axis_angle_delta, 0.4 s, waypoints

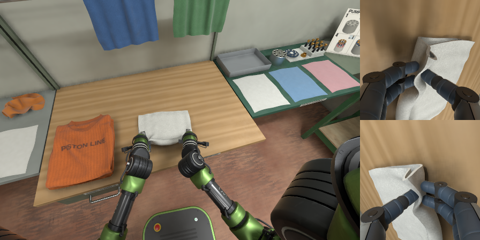R 469 -113 851, 54 -5 -84, -82 19 -54, 2, tips 0 -10 144, 12 10 145, -12 9 145. L 491 89 852, 53 -5 -84, 85 5 53, 2, tips 0 10 144, 12 -10 145, -12 -10 145. Base. Head -10 55. Camera 102 -13 1563, 56 -10 -82, -17 -98 0

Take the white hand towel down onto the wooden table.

right position: -2.5 0.3 -1.7; rotation: -0.19 -0.98 0.01 2.0; gripper: 0.0; thumb: 0.0 1.2 -0.5; index: 0.0 -0.9 -0.4; middle: 0.0 -0.9 -0.4
left position: -2.6 0.3 -1.7; rotation: -0.13 -0.96 -0.24 2.0; gripper: 0.1; thumb: 0.0 -1.1 -0.5; index: 0.0 0.9 -0.4; middle: 0.0 0.8 -0.3
base: 0.0 0.0 0.0
head: 0.0 -0.1
